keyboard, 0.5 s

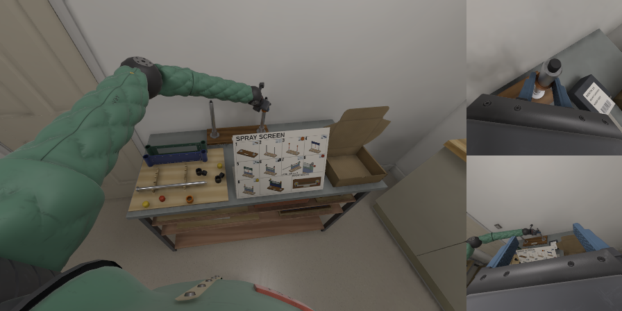R 592 -18 316, -29 31 91, 96 13 26, 110. L 184 589 897, 44 71 55, 78 0 -63, 33. Base. Head 8 48. Camera 1597, 0 75 66, 100 1 0

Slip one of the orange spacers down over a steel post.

L> a1 f88 x33
